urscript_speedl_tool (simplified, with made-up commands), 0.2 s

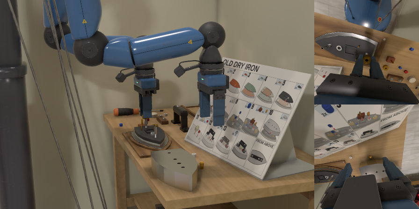R 140 353 1399, 0 100 0, 26 0 -97, 94. L -49 412 1706, 0 100 0, -33 0 94, 22. Base. Camera 1296, -1 22 98, 100 3 0

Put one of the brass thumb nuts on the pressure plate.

right: speedl(in_tool([0.000, 0.000, 0.000, 0.00, 0.00, 0.00]), a=5)
right: rq_move(0)
left: speedl(in_tool([-0.002, 0.001, 0.009, 0.00, 0.00, 0.00]), a=5)
left: rq_move(254)
set_base([0.000, 0.000, 0.00])
